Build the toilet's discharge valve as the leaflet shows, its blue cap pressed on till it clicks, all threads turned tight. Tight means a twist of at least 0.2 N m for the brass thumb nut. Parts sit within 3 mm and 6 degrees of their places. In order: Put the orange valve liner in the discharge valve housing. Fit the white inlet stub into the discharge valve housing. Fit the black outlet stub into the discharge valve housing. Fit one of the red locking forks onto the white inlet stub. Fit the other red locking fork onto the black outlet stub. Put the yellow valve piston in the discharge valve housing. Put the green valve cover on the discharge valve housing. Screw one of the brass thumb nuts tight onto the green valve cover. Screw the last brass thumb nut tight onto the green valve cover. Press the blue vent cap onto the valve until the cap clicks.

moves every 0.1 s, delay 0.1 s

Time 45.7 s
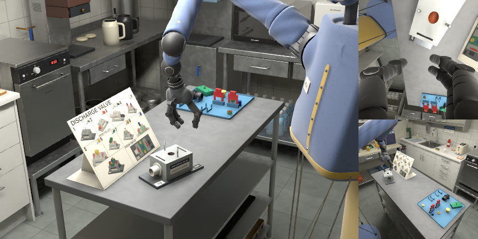C524 R507713707521596516415509552051t500463677i515536678m485536679e532567771

R501505554501511502500e534509538
R501505553501510502500e533502530
R501505553502510502500
R501505554502510502500
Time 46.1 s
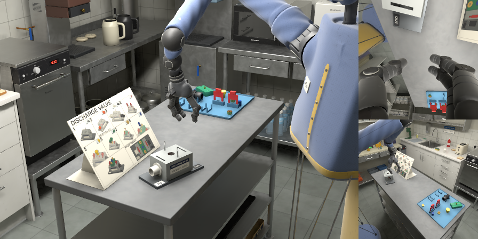C524 R508717734521597512427508567051t500462677i515536678m485536679e552572792

R502506555501510502500e533506525
R501505555501511502500e531503520
R500504554502511502500e530507520
R501505553502510501500e524501513
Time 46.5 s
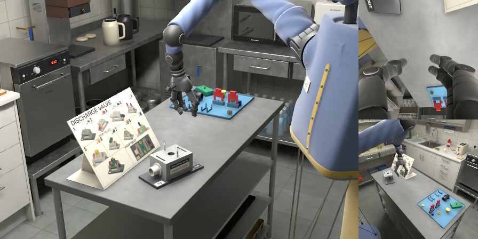C524 R509720758520598509438506579051t500462677i515536678m485536679e568575803

R501504554502510501500e522499511
R500504556502510502500e521497509
R501505554502510502500e512489500
R501504554502510502500e504481492
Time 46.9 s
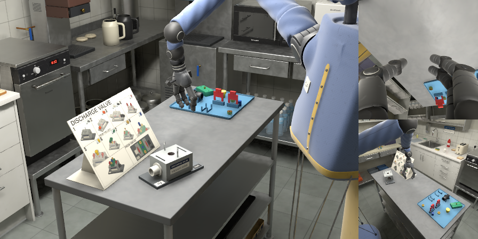C524 R509723782520598507451504587051t500462677i515536678m485536679e576573806

R501504554502510502500e501484492
R501505554502511502500e500493496
R501505555502511501500e500500500
R501505555502510501500e499505503
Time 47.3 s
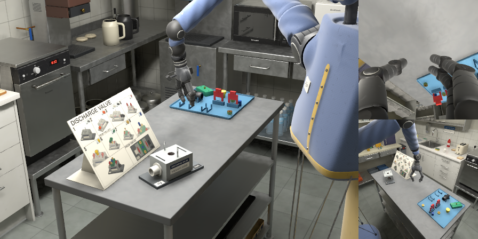C524 R510726806519598505466502594051t500462677i515536678m485536679e578567804

R502505554502510502500e499508504
R501505554502510502500e498512505
R502505554502510502500e497516507
R501505554502511502500e489513502
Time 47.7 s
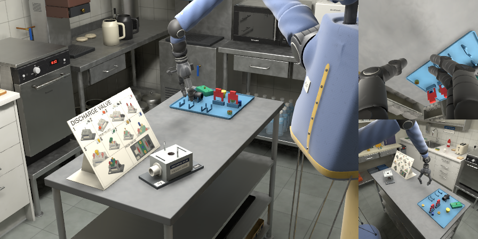C524 R511728830518598504480500598051t500462677i515536678m485536679e578571806

R502506554502511501500e477507493
R502505554502510501500e469506488
R502505554502510501500e468510489
R502504554502510502500e469516492
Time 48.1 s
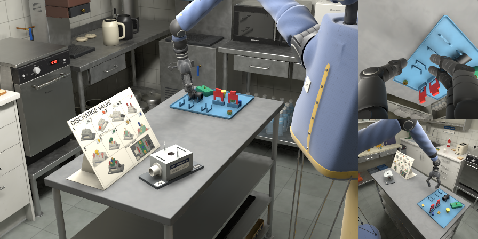C524 R512731854518598503496498600051t500462677i515536678m485536679e568572802

R502505555503511502500e470522494
R503505555503511501500e476532501
R502507552502510501500
R502509546502509502500
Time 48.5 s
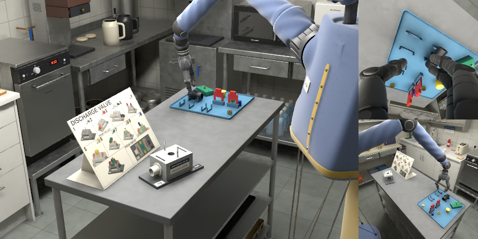C524 R513734878518598502512496599051t500462677i515536678m485536679e559582802

R503513531502506501500
R502515515
R501509503501501501500
R501502498
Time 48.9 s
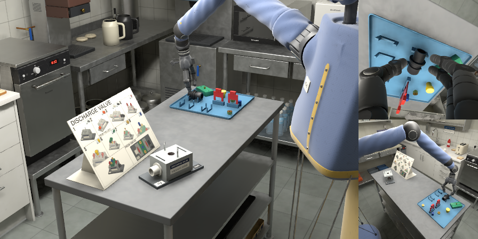C524 R513740890517598502519495598051t500462677i515536678m485536679e558591805

hold
hold
R502508500501499500500
R502517501502499499500
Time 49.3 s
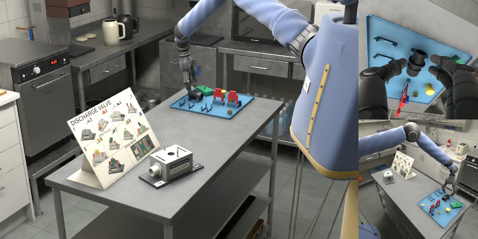C524 R513741890516599502520494598051t500462677i515536678m485536679e558592805

R502520501
R501516499
R502508498
hold
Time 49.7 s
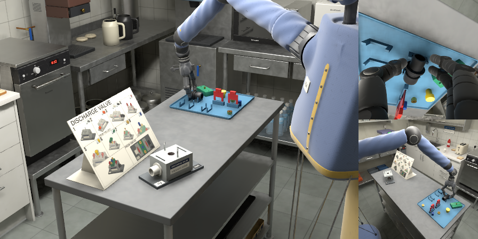C524 R514750891518598504519493598051t500462677i515536678m485536679e556598805

R501497498
hold
Rt500511500m500490500
Rt500514500m500481500
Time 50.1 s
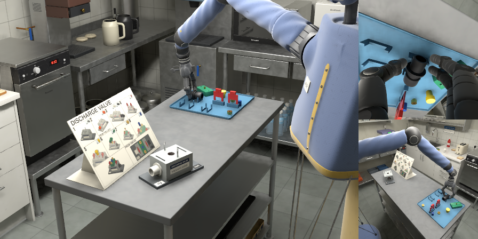C524 R513749891517598504519493598051t500463677i515536678m485536679e556598805

Rt500512500m500482500
Rt500515499m500481499
Rt500517497m500479496
Rt500519496m500478495
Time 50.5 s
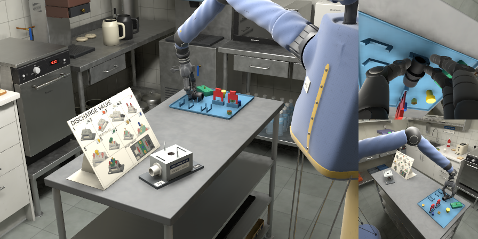C524 R514749891518598504519493598034t500473678i515536678m485524681e556598805

Rt500521494
Rt500521491m500478493
Rt500520490
Rt500518488
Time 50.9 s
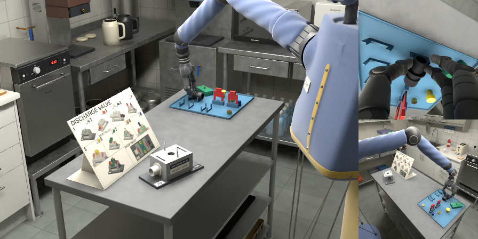C524 R513749890518598504519493598031t500477677i515536678m485526682e556598805

Rt500516489
hold
hold
R501487499
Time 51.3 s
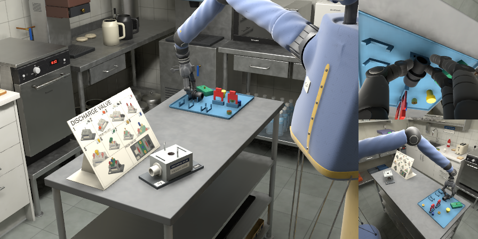C524 R513749891518598504519493598030t500478673i515536678m485526682e556598805

R501476496
R501474481500505500500
R503478464500510500500
R504484452499513500500e514481501
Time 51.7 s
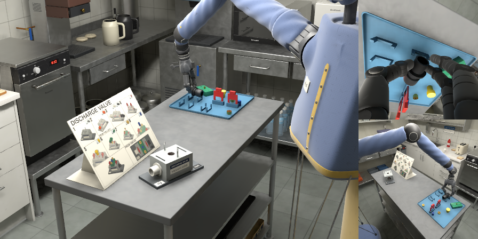C524 R513742886517598504524492597030t500479672i515536678m485527683e559587804

R504488446499514501500
R505492444499516501500
R504493443499517500500
R504494443499518500500
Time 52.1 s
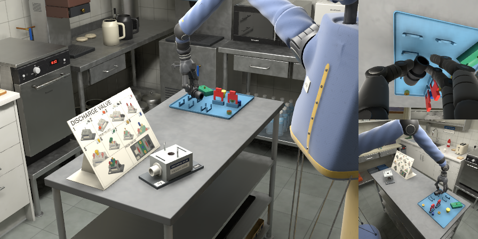C524 R514738863515599500545493589030t500479672i515536678m485527683e569576805

R504494443499518501500
R505494443498518501500
R505494443498517501500
R505495443499517501500
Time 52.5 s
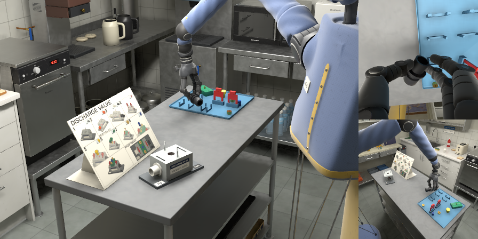C524 R515736839512599495567495574030t500479672i515536678m485527683e580571807

R505495443499517501500
R505495443499516501500
R505495444499516500500
R505495444500517500500
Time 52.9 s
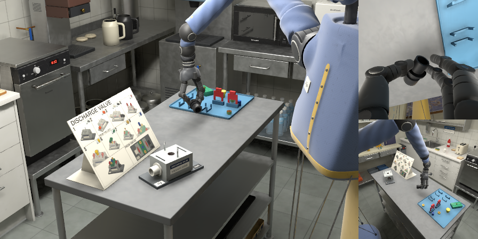C524 R516735815508599493583497556030t500479672i515536678m485527683e588570809

R505495444500517501500
R505495443499517501500
R505495444499516501500
R505496443500516501500
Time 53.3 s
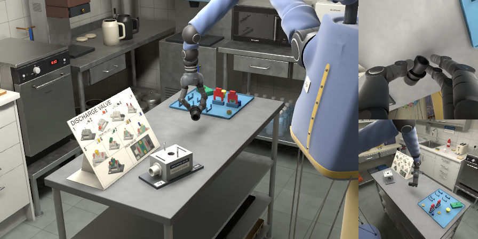C524 R516734791505600491594498533030t500479672i515536678m485527683e593572811

R505497443500517501500
R505499444500517501500
R505500444500517501500e489522505
R505502445501516500500e484522505
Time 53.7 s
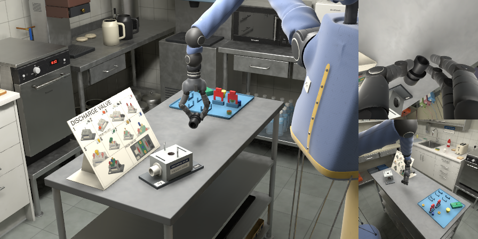C524 R517733767500600492600500509030t500479672i515536678m485527683e591579814

R505503448501515500500
R505504455500514501500e485533506
R504503463500511501500e487527505
R504502467500510501500
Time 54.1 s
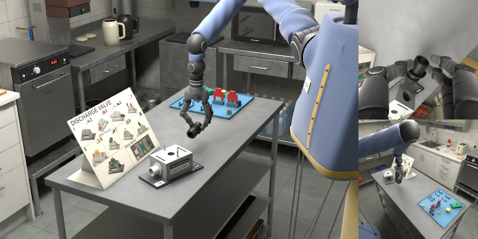C524 R518736746498600494599502487030t500479672i515536678m485527683e582589815

R503502468500510500500e474497489
R503503467500510500500e464481477
R502503465500510500500e457472468
R503503464500510501500e459480468
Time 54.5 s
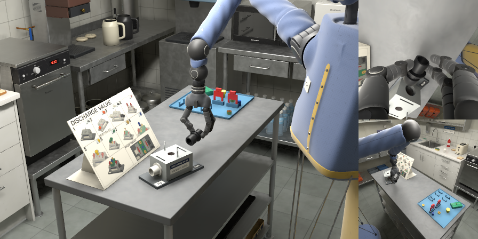C524 R519738732496600495596502472030t500479672i515536678m485527683e564581804

R503506464500511501500e462493473
R503509464500512501500e459501471
R501513471500509500500e464507476
R499516481
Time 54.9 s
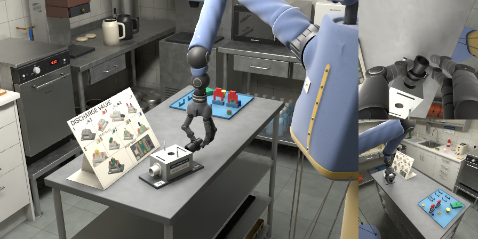C524 R519741716495600497590504457030t500479672i515536678m485527683e544578790

R499513492
hold
hold
hold
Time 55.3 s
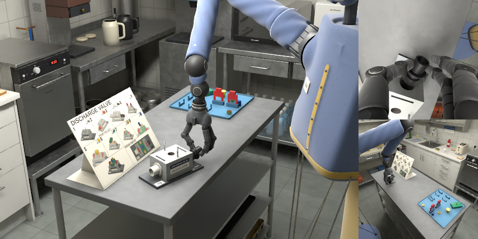C524 R518746713495600497589503455030t500479672i515536678m485527683e541581788

hold
hold
R500499499
R500499500
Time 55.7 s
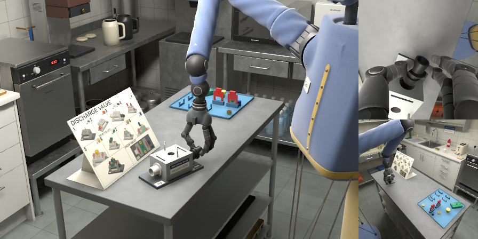C524 R518746713495600497590503456030t500479672i515536678m485527683e541581788

hold
hold
hold
R501498499500500501500
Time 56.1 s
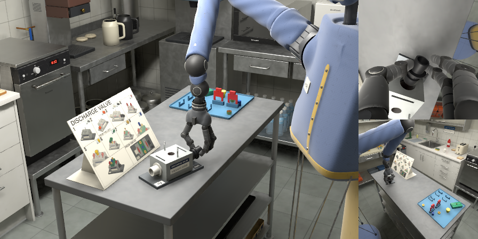C524 R518746714495600497590503456030t500479672i515536678m485527683e541581789

R501499500498500503500
R500500500495500505500
R500501500493499508500
R499501499492499510500
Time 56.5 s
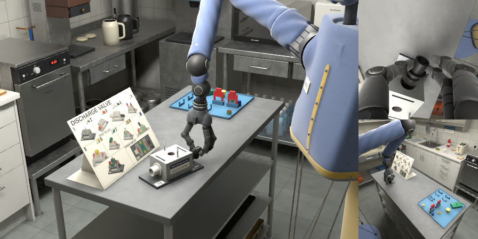C524 R517747714490599492589506455030t500479672i515536678m485527683e550586798

R496501496494500507500
R492500491496500504500
R488499487
R486499485
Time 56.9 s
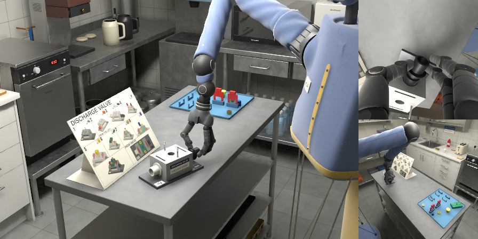C524 R514748712481597485589510456030t500479672i515536678m485527683e553591802

R488498487
R490498489
R493498492
R495498493
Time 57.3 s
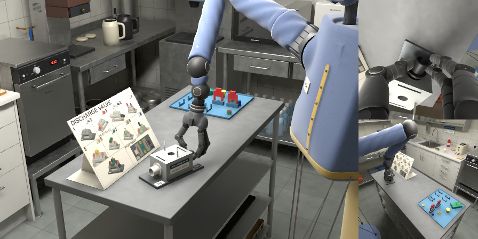C524 R509748707481597485589510456030t500479672i515536678m485527683e546589796

R497498495
hold
hold
Rt500498503m500487497
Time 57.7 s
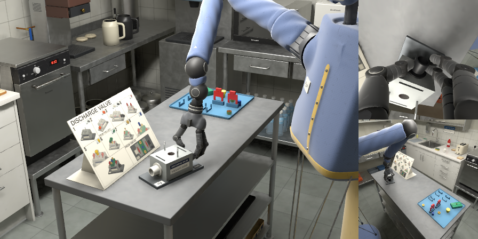C524 R508748706481597485589510456029t500480672i515536678m485528683e545589795

R501498499t500499500m500499500
Rt500499500i500502500m500501500
Rt500498499i500503500m500503500
Rt500497500i500505500m500503499
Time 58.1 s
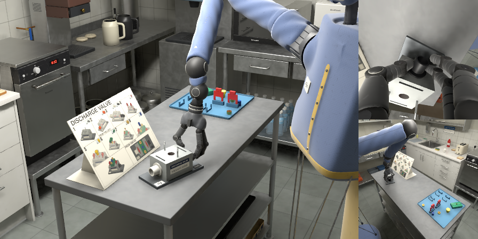C524 R508748706481597485589510455033t500478672i515538678m485530683e545589795

Rt500492502m500504498
Rt500488503i500501500m500507496
Rt500484505i500497500m500504497
Rt500491505i500497500m500489497
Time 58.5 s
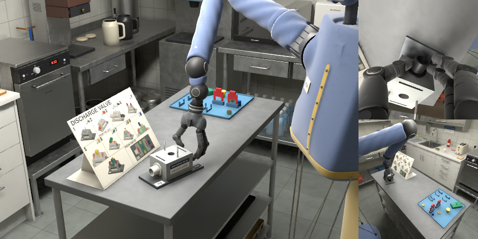C524 R508747706481597485589510455046t500469675i515540678m485535680e545589795

R504492503t500507502i500489500m500490498
R507483509i500488500
R512482520501503500500t500506500i500487500m500494499
R516486529501508499500t500503499i500498499m500497499
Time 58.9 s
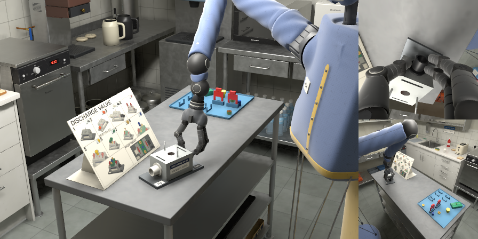C524 R510743710481597485588511454029t500475677i515528678m485525678e554588801

R516490532501511499500t500515495i500491497m500487497
R513493531501511499500t500502500i500498500m500499500
R511496528502509499500t500513495i500487497m500490497
R511497527502509499500t500494502i500498501m500504501e528499512
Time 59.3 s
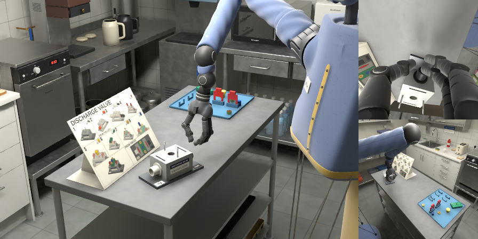C524 R516740724480597489580510441016t500482675i515522677m485518677e573593812

R511497527502510499500t500495502m500503501e520480502
R512496529502510498500i500503502e515466495
R513495531502510498500e512459489
R514494534502511499500e515462490
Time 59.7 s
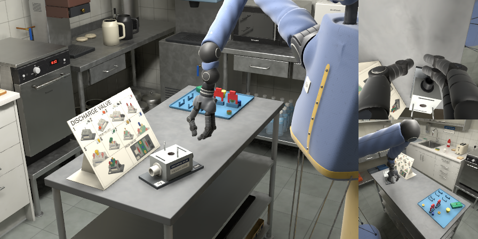C524 R521739737481598493571509430021t500478677i515521678m485521678e580580810

R516495539501512499500e524470495
R517495544501513498500e528474498
R518494548501515498500e528474496
R518493549501516498500e526474494
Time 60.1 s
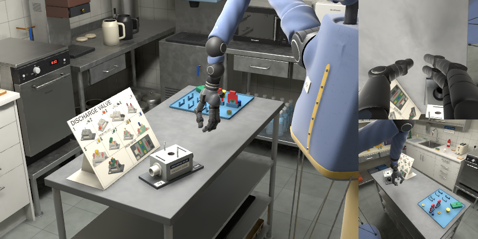C524 R529737756482598498556509418021t500477677i515521678m485521678e591566808

R518494550501516497500e522476493
R519494550501516497500
R519494550502516497500
R519493550501516498500
